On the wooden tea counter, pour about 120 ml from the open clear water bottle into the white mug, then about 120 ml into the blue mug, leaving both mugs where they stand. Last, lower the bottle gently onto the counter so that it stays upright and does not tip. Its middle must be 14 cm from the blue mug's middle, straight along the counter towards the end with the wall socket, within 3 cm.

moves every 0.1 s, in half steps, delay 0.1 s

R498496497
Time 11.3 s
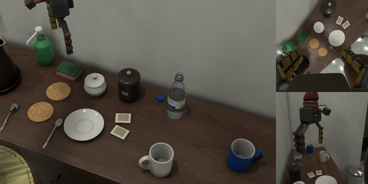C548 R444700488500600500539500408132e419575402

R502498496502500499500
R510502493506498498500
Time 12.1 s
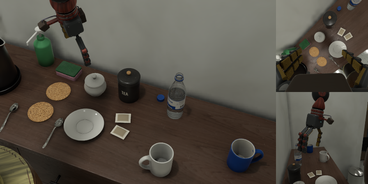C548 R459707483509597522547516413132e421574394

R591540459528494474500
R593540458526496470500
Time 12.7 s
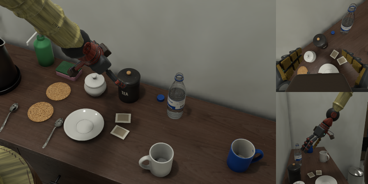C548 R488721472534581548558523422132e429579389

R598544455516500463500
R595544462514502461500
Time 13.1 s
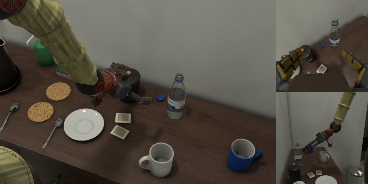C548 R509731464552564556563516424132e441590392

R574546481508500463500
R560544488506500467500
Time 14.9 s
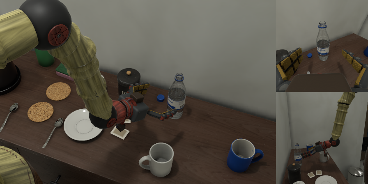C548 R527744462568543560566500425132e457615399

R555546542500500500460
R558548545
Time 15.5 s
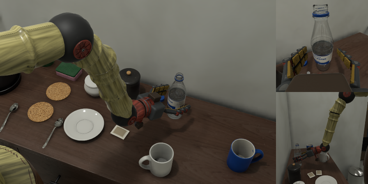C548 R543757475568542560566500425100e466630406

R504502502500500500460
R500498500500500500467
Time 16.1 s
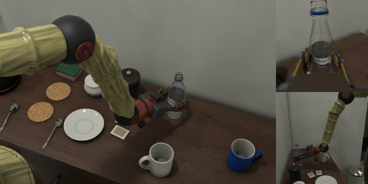C548 R544758476568542560567500426061e467632407

R495486496501500502492
R493476493505502504500
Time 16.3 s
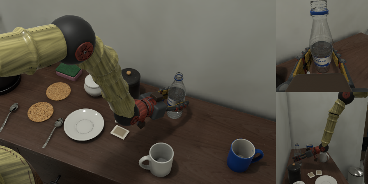C548 R544758476567542560567500426060e467632407

R487464487510504508500
R476462480516506513500
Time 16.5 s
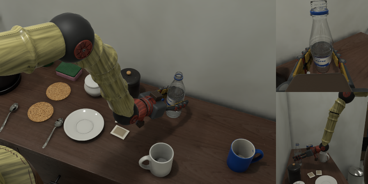C548 R543756475567542561566503425060e466631406

R467466474522506519500
R464470472526508521500
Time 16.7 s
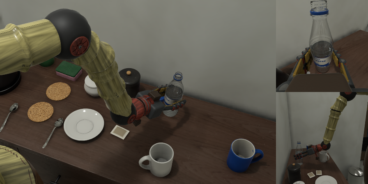C548 R540752473566542562564512424060e465627404

R462478470529508521500
R461486468529508521500
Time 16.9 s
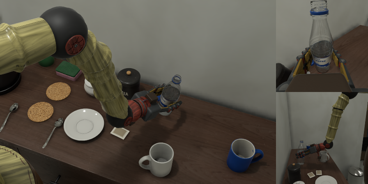C548 R536750470564541564560525424060e464624402

R464490469531508520500
R464492469531508520500
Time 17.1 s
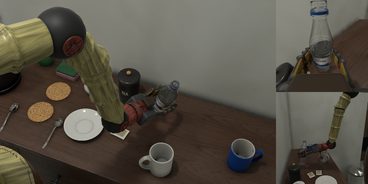C548 R532749466563540567555537426060e463622400

R461496468531508520500
R461498468531508520500
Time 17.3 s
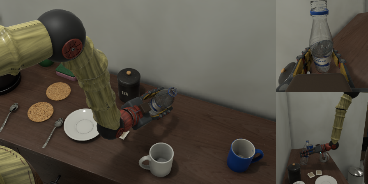C548 R528749463562536569550550429060e463623398

R461498468530508518500
R462498470530508518500
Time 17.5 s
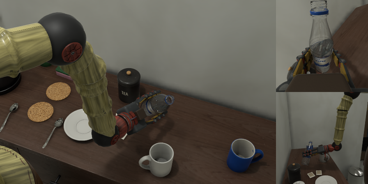C548 R524749460562533571543561434060e463624397

R463500467530508518500
R465500466531508517500
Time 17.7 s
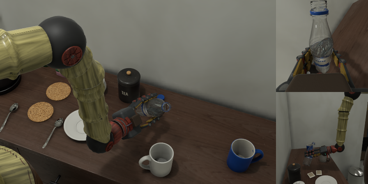C548 R520749457562530573536571440060e463625396

R467500467531508517500
R471504464531508517500
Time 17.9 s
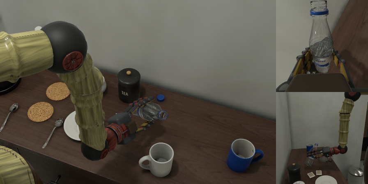C548 R516750453562526574530580447060e464628395

R477508467529506514500
R482510471525504512500
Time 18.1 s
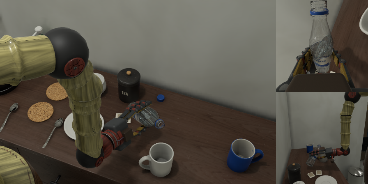C548 R513751450562522575523587456060e464631394

R493506478517502508500
R494504485511500505500
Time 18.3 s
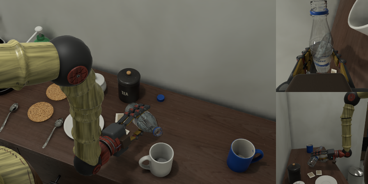C548 R512752447563518576519591463060e466635393

hold
hold
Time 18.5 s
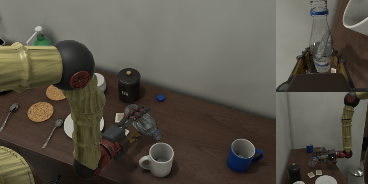C548 R511753446562516577518592466060e467638392

hold
hold
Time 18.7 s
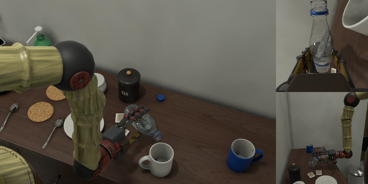C548 R511753446562516577518592466060e467638392

R499492498507502503500
R497490499515502507500
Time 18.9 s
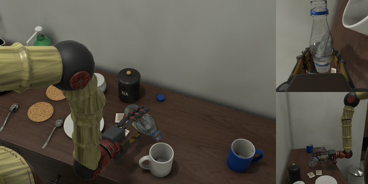C548 R511753446562516577517593466060e467638392

R496488501520500511500
R496484501522500511500
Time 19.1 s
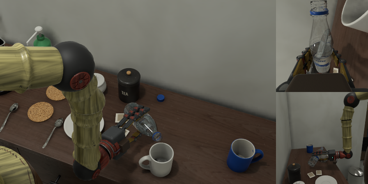C548 R511752447562513577514595472060e467639392

R497482499525500512500
R497480499525500512500
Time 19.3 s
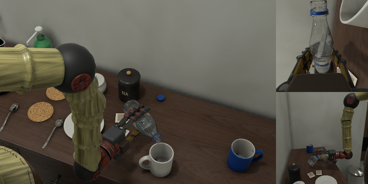C548 R511751447562510578510598480060e468640392

R499478498521500510500
R498478497517500508500
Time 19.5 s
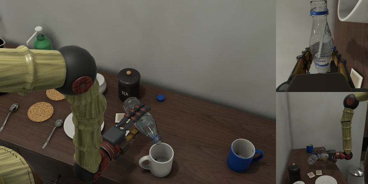C548 R511749447561505579505599489060e468641392

R498484497513500505500
R499490498
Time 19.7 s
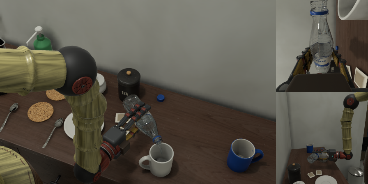C548 R511747447561503579502600495060e468642392

R499492498503500501500
hold
